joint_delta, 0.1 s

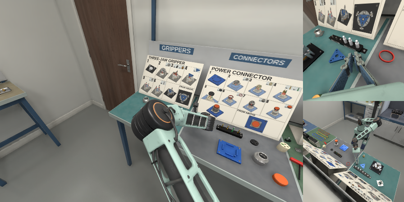R joints -67 63 -64 112 -44 -61 -112, 629 301 38, 61 54 -58, 67 -74 2, 6. Torso joints 334. Base. Camera -5 180 606, 70 41 -59, 51 -86 0

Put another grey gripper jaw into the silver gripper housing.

R496489493502487503506494
